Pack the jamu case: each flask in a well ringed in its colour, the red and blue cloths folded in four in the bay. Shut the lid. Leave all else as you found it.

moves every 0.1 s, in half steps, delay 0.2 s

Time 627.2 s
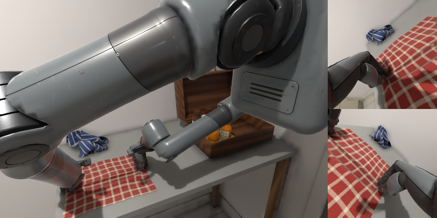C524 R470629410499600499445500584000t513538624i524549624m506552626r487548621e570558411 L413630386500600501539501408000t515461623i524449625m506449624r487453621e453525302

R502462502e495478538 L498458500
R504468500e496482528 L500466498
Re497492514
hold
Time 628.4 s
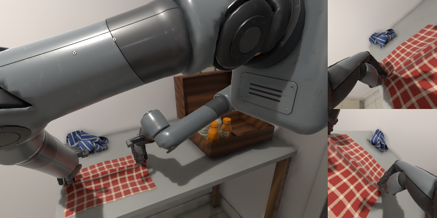C524 R470619410499600500445500583000t513539624i524549624m506552626r487548621e568552421 L413619386500600501539501408000t515461623i524449625m506449624r487453621e451515299

R509422509506498500500e506484529 L506414506508500505500
R519424517506500500500e514486533 L514418521508502503500
R537442541506506500500e531492540 L530440548506506502500
R555460562506510500500e549498546 L544462576504510502500
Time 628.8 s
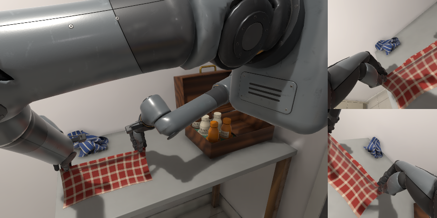C524 R471603412499600504444496583000t513539624i524549624m506552626r487548621e569548428 L414603387497600507538507408000t515461623i524449625m506449624r487453621e452505294

R565476573504512500500e565510539 L551476590504512502500
R571486576502512500500 L553482594504512502500
R573488576504514500500 L553486592504512502500
R573488576504514498500 L553486590504512502500
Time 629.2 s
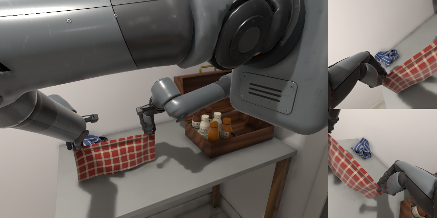C524 R483595425498600508450492586000t513539624i524549624m506552626r487548621e582549437 L424596404497599511531511406000t515461623i524449625m506449624r487453621e450509300

R571488576504514498500e568492531 L552486588504512502500
R571488576502514498500e568486531 L549486590504512502500
R563494567502512498500 L546486588504512504500
R554500558502510498500 L542488579504510504500
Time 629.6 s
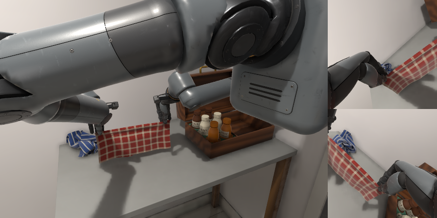C524 R498591441498599510459490591000t514539624i524549624m506552626r487548621e597548443 L437593424498599514522514404000t515461623i524449625m506449624r487453621e448518312

R537516539502506498500 L532500561502508502500
R520530524502504500500 L519512544502506502500
R509540509 L506526525
R504544498502500498500 L499538510
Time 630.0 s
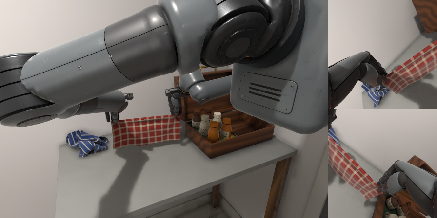C524 R507593452499599512465489593000t513539624i524549624m506552626r487548621e606548445 L446592440498599516515517403000t515461623i524450625m506449624r487453621e448524324

R503548482504500498500e497512490 L499546492504500500500
R504550468508500501500e495516486 L500548476510500503500
R505552458510498503500e494522479 L503552462512500503500
R507552454510500501500e494524475 L503552456514500503500
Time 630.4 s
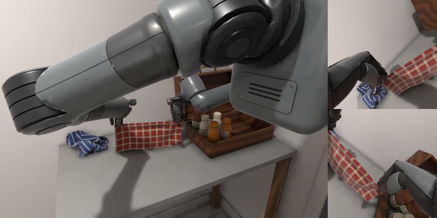C524 R508602451499599514466486593000t513539624i524549624m506552626r487548621e605550443 L447601442498598519514519403000t515461623i524450625m506449624r487453621e451532323

R507552454508500501500e490524475 L501552454516498503500
R505552456508500501500 L502552452516498503500
R505548454508498503500 L502550452514500503500
R508544450508498503500 L504546448514500503500
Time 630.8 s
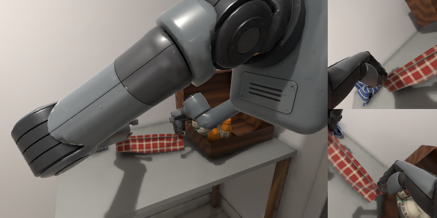C524 R510613442498598521466480592000t513539624i524549624m506552626r487548621e603555437 L448612433496596529514529405000t515461623i524450625m506449624r487453621e461545311

R510540445508500501500 L504540442514500503500
R509532440508500501500 L503534438512498503500
R509526436506500500500e484518469 L503528434510498503500
R511524437506500500500e484518471 L505524432510500503500
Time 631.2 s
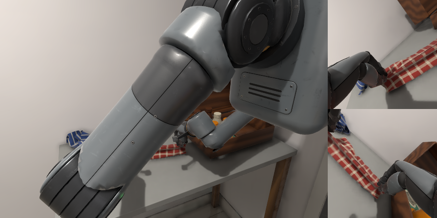C524 R511620433497596527466474590000t513539624i524549624m506552626r487548621e602559432 L450620424495593538513538408000t515461623i524450625m506450624r487453621e471553303

R511524437506498500500 L505522434510500503500
R509524438506498500500 L505522436510500503500
R508518446506500500500 L502518444510500503500
R507516456504500500500 L501514454508500503500
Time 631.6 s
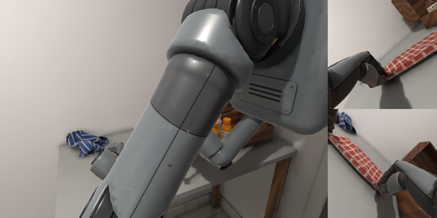C524 R513626418496595532466469589000t513539624i524549624m506552626r487548621e599565424 L452626408494589545513546412000t515461623i524450625m506449624r487453621e486558290

R504510476 L498508474
hold
hold
hold
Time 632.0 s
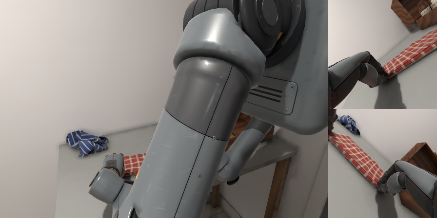C524 R514628411495594534466466588000t513539624i524549624m506552626r487548621e598566420 L453629401493587549512550414000t515461623i524450625m506449624r487453621e491559287

R502504498
hold
Rt510543475m500484491 Lt507461478i498525486r500499500
Rt507529486i499489494m500494495r499509501 L496498500t505475489i499513494m500502498r499491502
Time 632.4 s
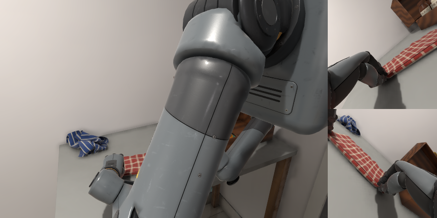C524 R514628411495594534466466588000t513539624i524549624m506552626r487548621e598567420 L453629401493587549512550414000t515461623i524450625m506449624r487453621e491559287

R502502498t504497498i501514501m500517500r498521502 Lt502506500i501488501m500483501r498479502
R502500498t503474500i503530501m500527500r497529500 L496498498t502526501i503473500m500471501r497469501
R500498496t504468500i503531500m500524499r497528499 L496496498t502532501i503470500m500475500r498478499
R501488486t501473500i502523499m500516498r498517498 L500492494i502476498m500483499r499489498
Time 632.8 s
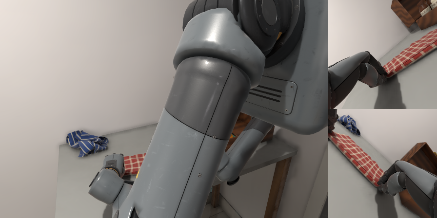C524 R514628411496594534466466588000t514540623i524552625m506556625r487556622e598567420 L453629401493587549512550414000t515460623i524447625m506445625r487444622e491558287

R506476478i501509499m500508499 L503490486t500519499i501490499m500492499r499493499
R501452486500496500500m500504500e499492514 L504484478t499516499
R494434500500492498500t499500500e498484530 L502474478t499513499
R485454509496482496500 L498458496500498500500t499502500
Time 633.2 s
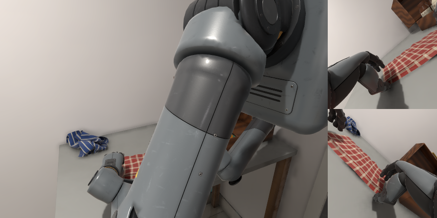C524 R515624408496594534466467588057t517509623i527583625m506582625r484583621e598566421 L453626399493587549512550414055t518488623i527417624m506418624r484420621e491556283

R481484513494472494500t500502501 L495452512498498498500t500496501
R479498512492468493500 L486460531494494498500t500494501
R477500510492466493500 L476476546490488495500
R477498510494466494500 L472486552486486493500t500497500
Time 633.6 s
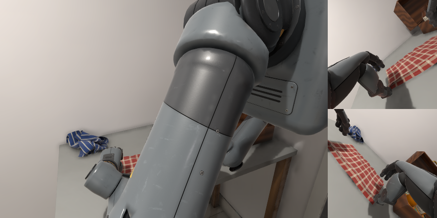C524 R512616410494595531451470582056t517510624i527583625m506583625r484584621e599561429 L452618399493588548514548414060t517493623i527417625m506417624r484417621e487552281

R479500512493466491500e501466542 L468492550484486493500
R479500510492466493500 L468494548486486495500
R479498510492468493500 L470494548486484495500
R479498510492468493500 L472492548486484495500
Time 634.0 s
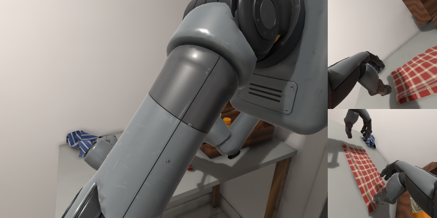C524 R507616412492597524430478568056t517511624i527583625m506583625r484584621e600555438 L446615409492592538525539411057t517490624i527417625m506417624r484417621e476551291

R479500512492466493500 L470490548484486495500e452484557
R477500512492466493500 L468492548484486495500e451480561
R477500512492468493500 L468494550486486493500
R479500510492468493500 L468494550486484493500
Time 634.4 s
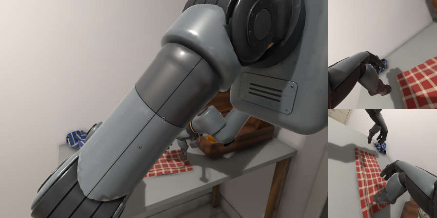C524 R502616414492598517414485548056t517511624i527583625m506583625r484584621e600547444 L439614419492596526537527411056t517489623i527417625m506417624r484417621e467549303

R479498510492466493500e486460527 L470492548486484495500
R479498510492466493500e480456527 L472492548484486495500
R479498512492468493500 L470494548484486495500
R477498512492468493500 L468494548486486495500
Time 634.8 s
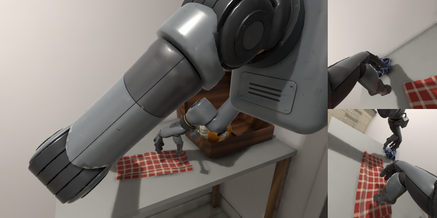C524 R497616416494599510404492525056t517511624i527583625m506583625r484584621e597539450 L432613430495599515549516414056t517489623i527417625m506417624r484417621e461547318

R477500510494466494500 L472494546488486495500
R479500508494468494500 L477492538488488495500
R479498508492472493500 L482494531490490497500
R483498507494478496500 L486496523494494498500
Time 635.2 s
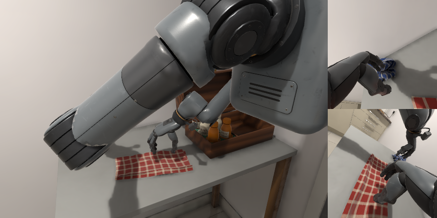C524 R492616418498600504400498500056t517511624i527583625m506583625r484584621e591530454 L425611440498600505558505419056t517489623i527417625m506417624r484417621e460546333

R490498505496486496500 L491498515496496498500
R496498502498492498500 L493498508
hold
hold
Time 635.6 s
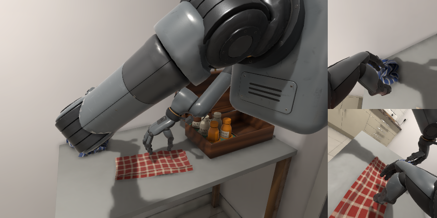C524 R490615419501600500401501487056t517511624i527583625m506583625r484584621e585524455 L423611444500600500562500421056t517489623i527417625m506417624r484417621e460545338

hold
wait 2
R502498500
R504498498 L498500498
R502498498
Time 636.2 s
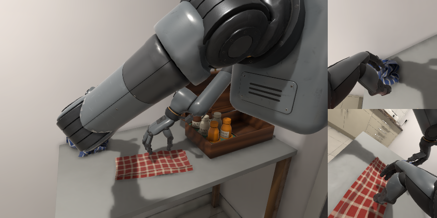C524 R490615419501600500401501485056t517511624i527583625m506583625r484584621e585523455 L422611444500600500562500421056t517489623i527417625m506417624r484417621e460545339

hold
hold
hold
Re514522497
Re531548490
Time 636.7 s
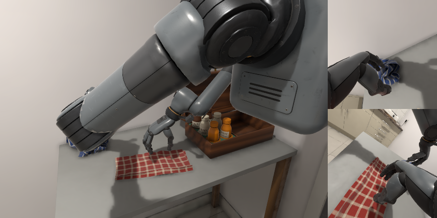C524 R490615419501600500401501485056t517511624i527583625m506583625r484584621e585523455 L422611444500600500562500421056t517489623i527417625m506417624r484417621e460545339

Re539564483 L502498500
Re540570475
Re539572467
R500500498e535574459
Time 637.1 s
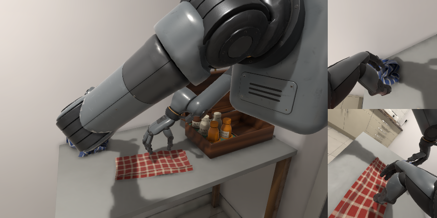C524 R490615419501600500401501485056t517511624i527583625m506583625r484584621e593535451 L422611444500600500562500421056t517489623i527417625m506417624r484417621e460545339

Re532574450
Re526574442 L500500500
R500500498e521572433
Re516568425
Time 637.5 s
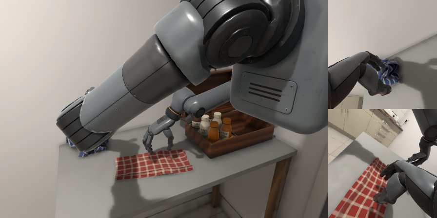C524 R490615419501600500401501485056t517511624i527583625m506583625r484584621e600551441 L422611444500600500562500421056t517489623i527417625m506417624r484417621e460545339

Re508562418
R498500500e502556414
Re496544421
hold
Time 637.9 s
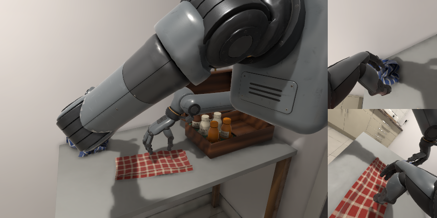C524 R490615419501600500401501485056t517511624i527583625m506583625r484584621e602562428 L422611444500600500562500421056t517489623i527417625m506417624r484417621e460545339

hold
hold
R488510499
R472524496
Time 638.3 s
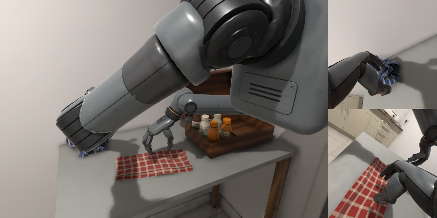C524 R490615419501600500401501485056t517511624i527583625m506583625r484584621e602568418 L422611444500600500562500421056t517489623i527417625m506417624r484417621e460545339

R462538493e465490507
R462546493500498502500e463486511
R476546498
R492542499
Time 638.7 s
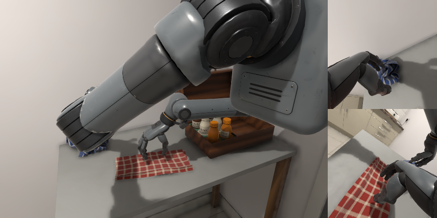C524 R483623418501600500401501485056t517511624i527583625m506583625r484584621e594566419 L422611444500600500562500421056t517489623i527417625m506417624r484417621e460545339

R500532500
R502520498
hold
hold
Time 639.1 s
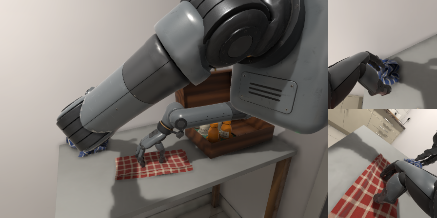C524 R481629418500600500401500484055t517510624i527583625m506583624r484584621e592566418 L422611444500600500562500421056t517489623i527417625m506417624r484417621e460545339

R502508500
Rt500500499
Rt500502499i500497500m500498500r500497500
R502506500t500505500i500495500m500495500r500495500
Rt500505500
Rt500505500i500495500m500495500r500495500
R504508500t500505500i500495500m500495500r500495500
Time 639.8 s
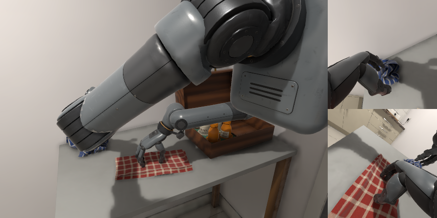C524 R481629418499600500401499484053t517512623i527582625m506581624r484581621e592566418 L422611444500600500562500421056t517489623i527417625m506417624r484417621e460545339

Ri500495500m500495500r500495500
R504506500t500504500i500495500m500495500r500495500
Rt500504500i500495500m500495500r500495500
Rt500504500i500495500m500495500r500495500
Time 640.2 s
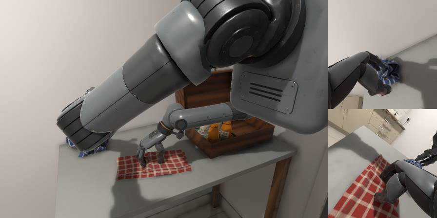C524 R481629418499600500401499484044t516515623i526577625m506575624r485575621e592566418 L422611444500600500562500421056t517489623i527417625m506417624r484417621e460545339

R502508500t500505500i500495500m500495500r500495500
Ri500495500m500495500r500495500
R504508502t501505500i500495500m500495500r500495500
Rt501505500i500495500m500495500r500495500
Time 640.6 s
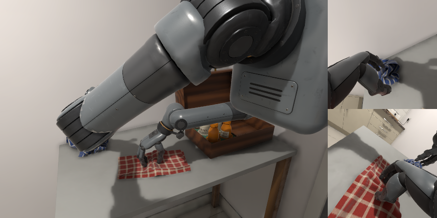C524 R481629418499600500401499484035t516519624i526573625m506569624r486568621e592566418 L422611444500600500562500421056t517489623i527417625m506417624r484417621e460545339

Rt501505500i500495500m500495500r500495500
R504506500t500505500i499495500m500495500r500495500
Rt500506500i499494500m500495500r500495500
Rt500506500i499494500m500495500r500495500
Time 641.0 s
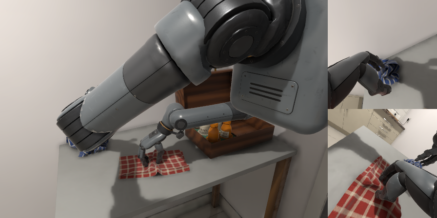C524 R481629418499600500401499484026t517523624i525568625m506563625r486562621e592566418 L422611444500600500562500421056t517489623i527417625m506417624r484417621e460545339

R504508502t500506500i499494500m500495500r500495500
Rt500506500i499493500m500495500r500495500
R504508502t500507500i499493500m500495500r500495500
Rt500507500i499492500m500495500r500495500
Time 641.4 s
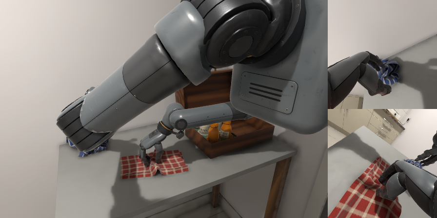C524 R481629418499600500401499484015t516528624i525562625m506557625r487556621e592566418 L422611444500600500562500421056t517489623i527417625m506417624r484417621e460545339

Rt501507500i499492499m500494500r500495500
R504508502t501508499i499491498m500494499r500495500
Ri499491498m500495499
Rt502520493i499489496m500495497
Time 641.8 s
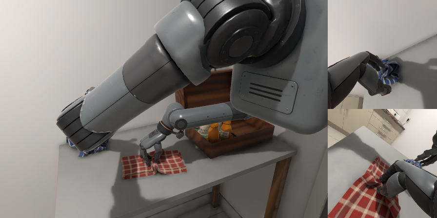C524 R481629418499600500401499484004t516533625i524555626m506551625r487550621e592566418 L422611444500600500562500421056t517489623i527417625m506417624r484417621e460545339

R502506500t504534485i498481492m500491495
Rt507545475i498474486m500487492
hold
hold
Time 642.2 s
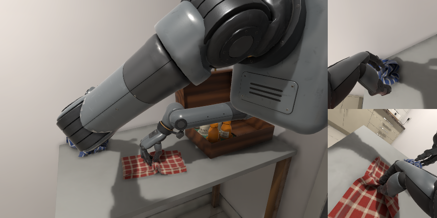C524 R481629418500600500401500484000t516535624i524551625m506551625r487547621e592566418 L422611444500600500562500421056t517489623i527417625m506417624r484417621e460545339

Ri498475487
R500492500
R500480500t507544476m500485492
R502468502
R502460500
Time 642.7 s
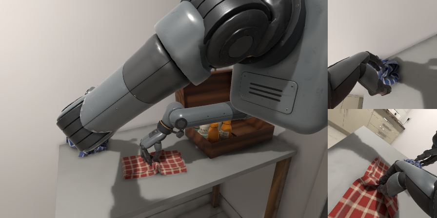C524 R481627418500600500401500484000t516535624i524551625m506551625r487547621e593566418 L422611444500600500562500421056t517489623i527417625m506417624r484417621e460545339

R502468500e505492518
Re501492516
hold
hold
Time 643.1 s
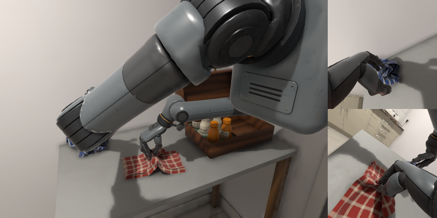C524 R482621418500600501401500484000t516535624i524551625m506552625r487547621e594565420 L422611444500600500562500421056t517489623i527417625m506417624r484417621e460545339

hold
hold
R504480500502500504500
R508458503503500510500
R512438503505502516500
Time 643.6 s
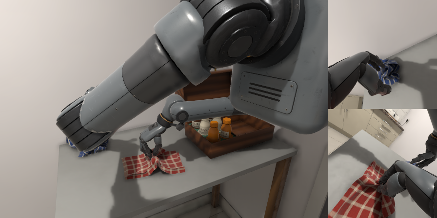C524 R482621418500600500401500484000t516535624i524551625m506552625r487547621e595565421 L422611444500600500562500421056t517489623i527417625m506417624r484417621e460545339

R514422503504502520500
R516412505504502522500
R518412505506502523500
R521416510508508523500
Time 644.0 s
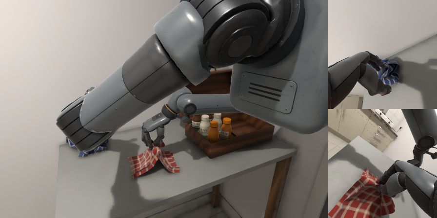C524 R484606419487599504402487485000t516535624i524551625m506552626r487547621e604566422 L422611444500600500562500421056t517489623i527417625m506417624r484417621e460545339

R523422514510516521500
R527434518513524515500t508544476
R528450522515528511500
R528456524515532511500
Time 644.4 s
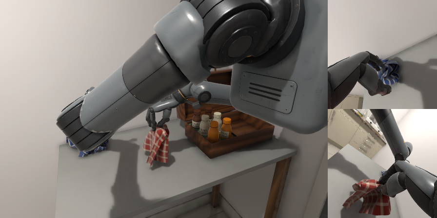C524 R488587422471595513404472492000t516536624i524551625m506552626r487547621e613568418 L422611444500600500562500421056t517489623i527417625m506417624r484417621e460545339

R526460524515534509500
R526460524515534509500
R528460524515532509500t508544476
R528460522515532509500
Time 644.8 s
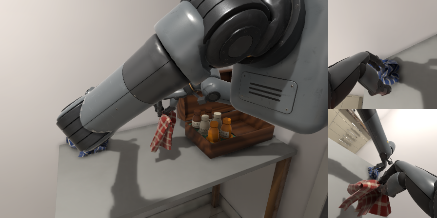C524 R494578428469590530407464512000t515536624i524551625m506552626r487547621e616572408 L422611444500600500562500421056t517489623i527417625m506417624r484417621e460545339

R526460524515534509500
R526458524515534511500
R526460524515532509500m500483491
R528460526515532509500e493502489
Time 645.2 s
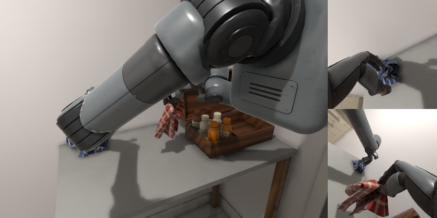C524 R501568434473584547416455530000t515536624i524551625m506553626r487547621e616574399 L422611444500600500562500421056t517489623i527417625m506417624r484417621e460545339

R534462531514534507500e495498516
R547464540510536505500i498474487e499498516
R562468551504536502500
R576478558494532498500
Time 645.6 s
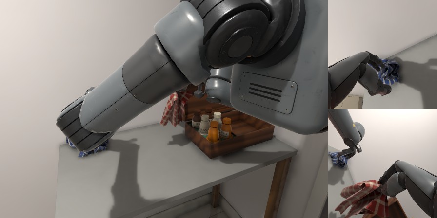C524 R507561440480577560427447543000t515536624i524551625m506553626r487547621e616574399 L422611444500600500562500421056t517489623i527417625m506417624r484417621e460545339

R586486561488528493500t509545475
R590494563485524489500
R589498565481522489500e512498501
R588500563479520488500e508498507
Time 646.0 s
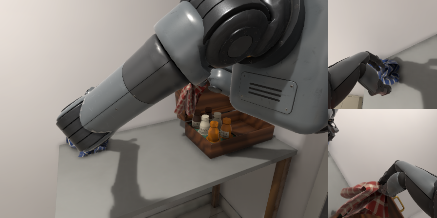C524 R526555454497580560440451563000t514536624i524549625m506553626r487547621e618574397 L422611444500600500562500421056t517489623i527417625m506417624r484417621e460545339

R588502563479520488500i498475487e501500508
R588502563481520491500m500482490
R590500563481520491500
R590500561479520488500
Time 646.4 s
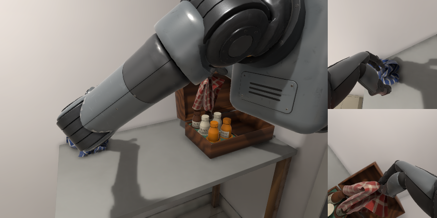C524 R544556466510587548446465576000t514536624i524549625m506553627r487547621e619574398 L422611444500600500562500421056t517489623i527417625m506417624r484417621e460545339

R590502561477520490500
R586514553474516498500
R579526540470512504500
R563536521469508512500e508498503
